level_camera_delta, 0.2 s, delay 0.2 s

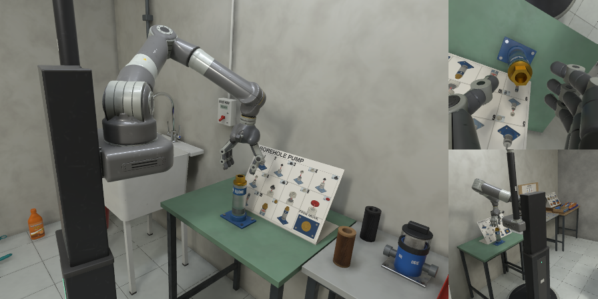R 80 413 1101, -10 99 4, -90 -10 42, 78, tips 0 -52 176, 30 50 178, 0 50 178, -30 50 178. Base. Camera 659, 1 30 95, 100 -4 0

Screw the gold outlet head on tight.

R472443478499500501502t500499500i500501500m500501500r500501500 B500500500
